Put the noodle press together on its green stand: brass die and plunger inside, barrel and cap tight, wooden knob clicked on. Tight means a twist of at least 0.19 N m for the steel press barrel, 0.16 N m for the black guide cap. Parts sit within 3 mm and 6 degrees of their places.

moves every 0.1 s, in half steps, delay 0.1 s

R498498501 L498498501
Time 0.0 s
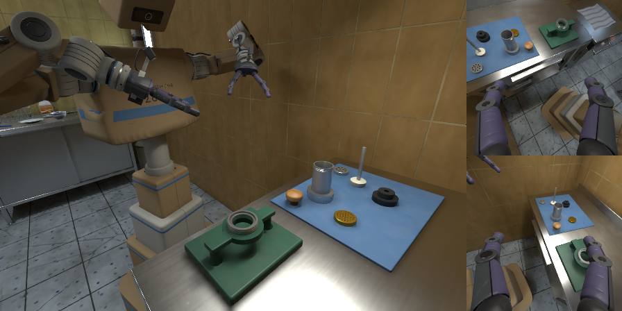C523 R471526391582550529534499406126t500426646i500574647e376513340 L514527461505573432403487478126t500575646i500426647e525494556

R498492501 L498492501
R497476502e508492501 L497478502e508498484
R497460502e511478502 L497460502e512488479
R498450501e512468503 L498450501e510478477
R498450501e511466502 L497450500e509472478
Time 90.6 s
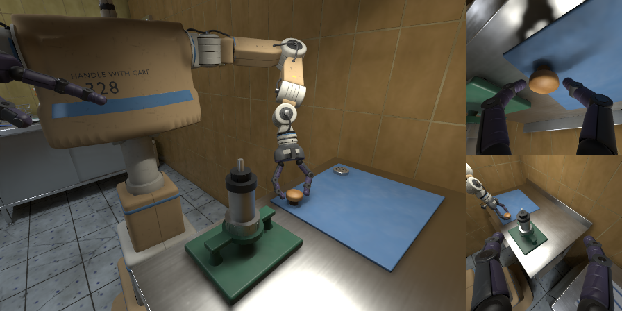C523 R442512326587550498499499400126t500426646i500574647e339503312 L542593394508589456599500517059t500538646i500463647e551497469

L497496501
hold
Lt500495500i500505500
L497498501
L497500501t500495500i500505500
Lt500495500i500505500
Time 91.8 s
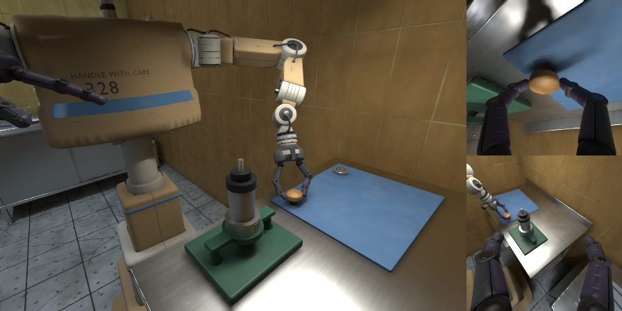C523 R442512326587550498499499400126t500426646i500574647e339503312 L542594394508589456599500517044t500531646i500470647e551498468

L494482498t500488497i500518495
L487464491
L478440479
L467418467500502500500
L459406460502504501500
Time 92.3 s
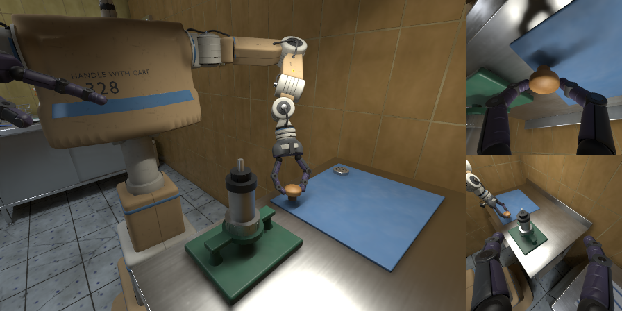C523 R442512327587550498499499400126t500426646i500574647e339503312 L540589393508589456599500517043t500530646i500471646e551495468

L457404456502506501500e503448443
L456404450501510498500e499440435
L454410446501514498500
L451414443502518501500
L450416442502520501500
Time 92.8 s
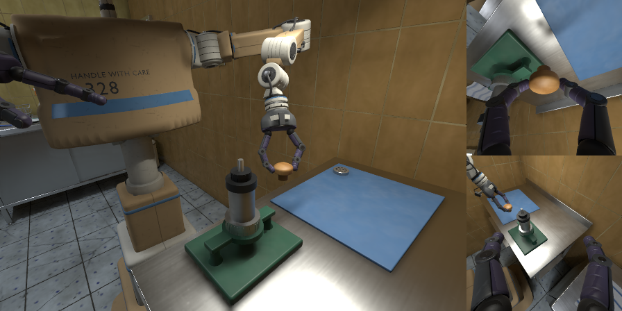C523 R442512326587550498499499400126t500426646i500574647e339503312 L529562379505589455600499509043t500530646i500471646e551482454

L447414442500520500500
L446416447500520500500
L445416448500522500500
L441414448500522500500e465444447
L442430449500520500500e462452447
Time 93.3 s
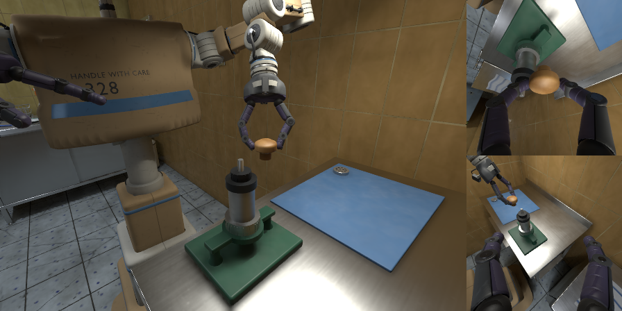C523 R442512326587550498499499400126t500426646i500574647e339503312 L515540363496590456600500491043t500530646i500471646e546468439

L446458454500518500500e467472448
L457488463499512502500e476492456
L474516478
L489524491
L498512499
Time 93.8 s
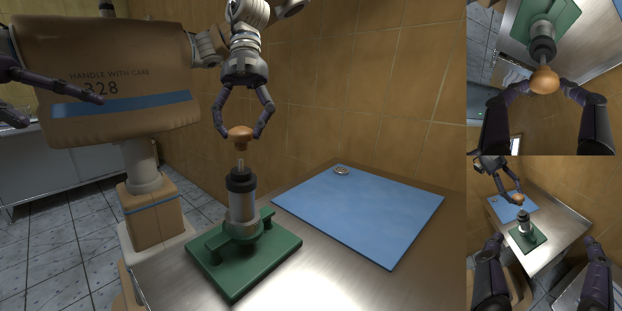C523 R442512326587550498499499400126t500426646i500574647e339503312 L502532352490590457598500478043t500530646i500471646e538461427

L500502504
hold
hold
hold
hold
L502498504
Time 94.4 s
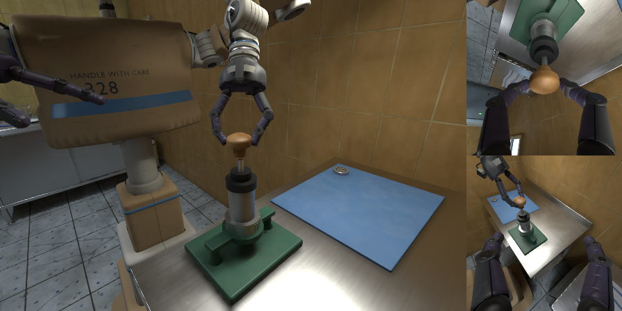C523 R442512326587550498499499400126t500426646i500574647e339503312 L502534352490590457598500478043t500530646i500471646e538462426

hold
hold
hold
L499504502t500482495i500525492
L499512502t500479494i500529490
L500516504i500530490
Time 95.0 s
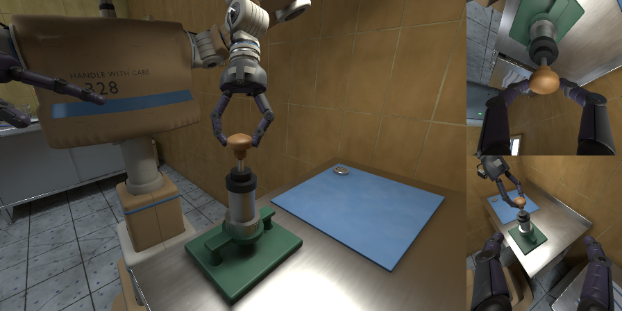C523 R442512326587550498499499400126t500426646i500574647e339503312 L502535352490590457598500478042t500529646i500471646e539463426

L500516504t500480493
L501514503
L501512503
hold
hold
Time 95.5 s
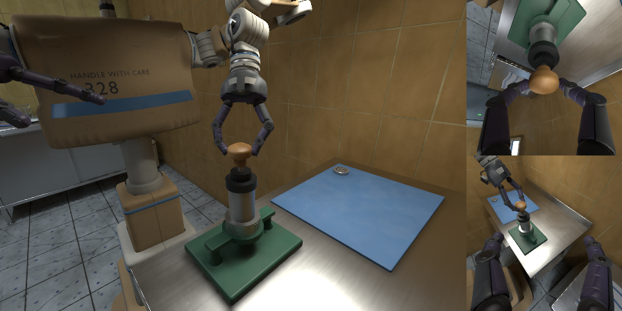C523 R442512326587550498499499400126t500426646i500574647e339503312 L502540352490590457598500478042t500529646i500470646e539466425

hold
L501502503t500474490i500539483
L501506503t500472489i500541481
L499508502
L498512503i500542481
L500516504
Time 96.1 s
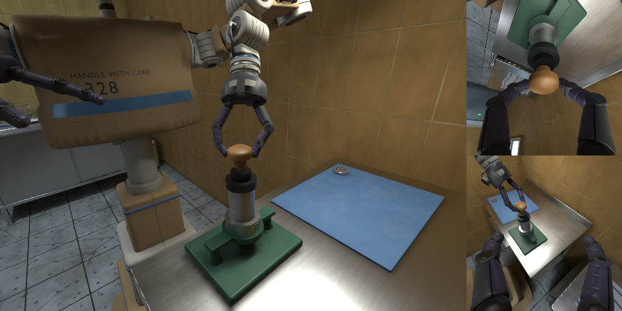C523 R442512326587550498499499400126t500426646i500574647e339503312 L502541351490589456598500478041t500528645i500471646e540466425

L500520504
L500522504
L500524504
hold
L501522506
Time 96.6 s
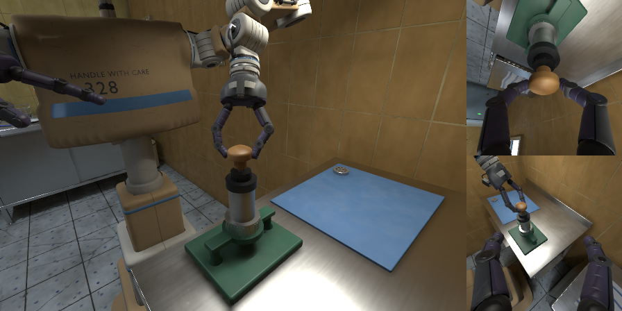C523 R442512326587550498499499400126t500426646i500574647e339503312 L502541351490589455598500478041t500529645i500471646e540467425

L501514506
L500504504
L500492504
L500480504
L500468504
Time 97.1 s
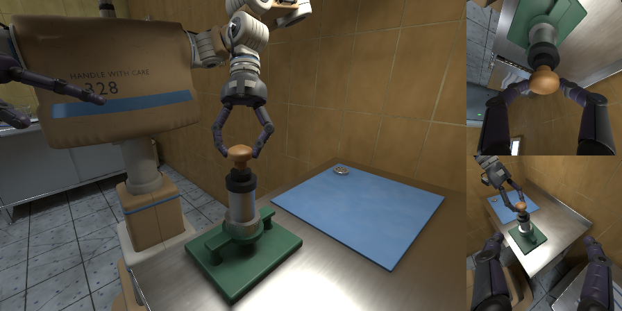C523 R442512326587550498499499400126t500426646i500574647e339503312 L502541351490589456598500478041t500529645i500471646e540467425

L498462506
L498466503
L498472503
L501482503
L501490503
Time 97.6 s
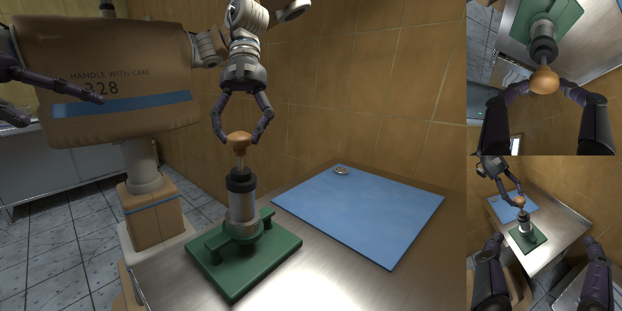C523 R442512326587550498499499400126t500426646i500574647e339503312 L502534352490589456598500478041t500529645i500471646e539463427

hold
hold
L498514503t500475491i500536485
L498532503t500477493i500533488
L501536503t500479494i500531489
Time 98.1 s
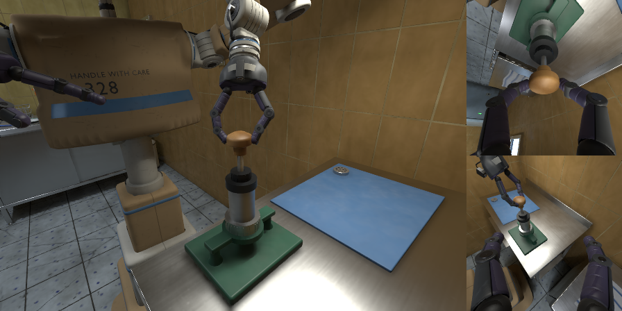C523 R442512326587550498499499400126t500426646i500574647e339503312 L502535352490590457598500478041t500529645i500471646e539463427

L501530503t500484496i500523493e502512494
L501518503t500494499i500508499e500506496
Lt500501500i500499500
Lt500503500i500497500
Lt500504499i500496499
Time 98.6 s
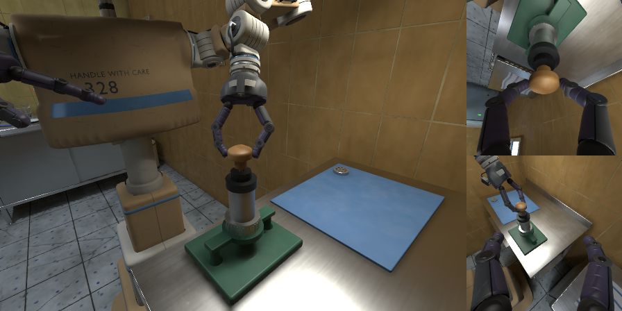C523 R442512326587550498499499400126t500426646i500574647e339503312 L502541352490590457598500478045t500531646i500469647e539466425

Lt500508500i500493500
Lt500506500
hold
L500496504t500505500i500494500
L500480514t500510500i500490500
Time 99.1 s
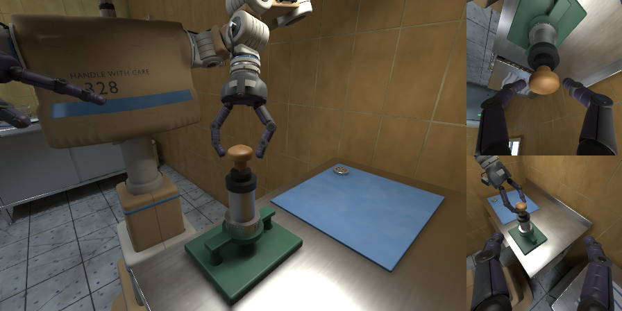C523 R442512326587550498499499400126t500426646i500574647e339503312 L502541352490590457598500478060t500539645i500462646e539466425

L504466527i500491500
L510466544496500500500
L513474561492500502500
L517484577491500503500
L519492586489500502500
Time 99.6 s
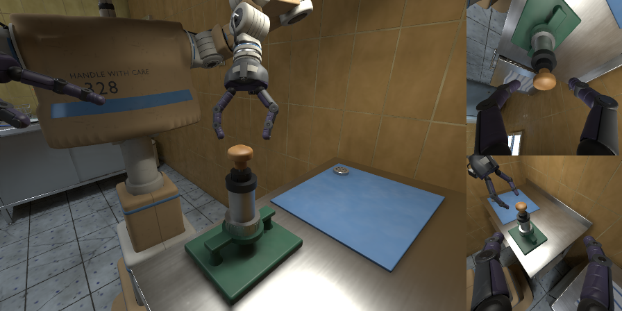C523 R442512326587550498499499400126t500426646i500574647e339503312 L504534362490587452598500478079t500548646i500453647e543464436

L516496575489500502500
L512498555493502503500
L505498529
hold
L497498501500500500500
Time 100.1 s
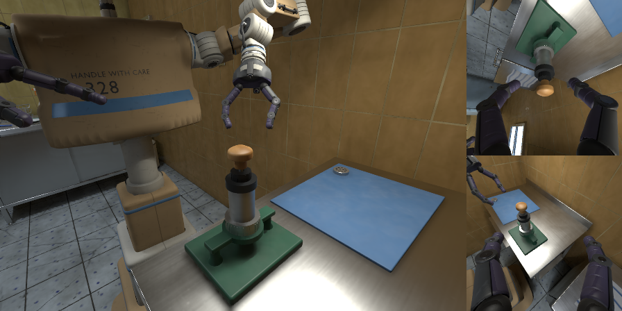C523 R442512327587550498499499400126t500426646i500574647e339503312 L508533376488584447598500478079t500548646i500453647e549469456

hold
hold
hold
hold
hold
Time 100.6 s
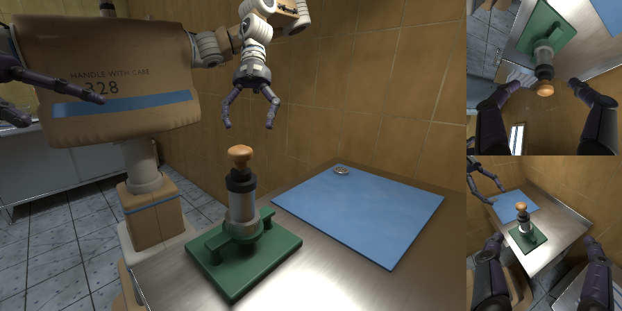C523 R442512326587550498499499400126t500426646i500574647e339503312 L508534376488584447598500478079t500548646i500453647e549469456

hold
hold
hold
hold
hold
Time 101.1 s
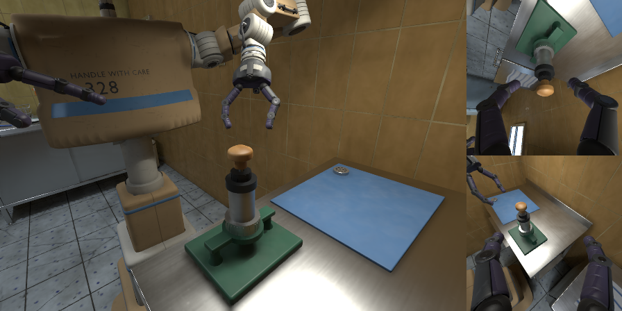C523 R442512326587550498499499400126t500426646i500574647e339503312 L508534376488584447598500478079t500548646i500453647e549469456

done
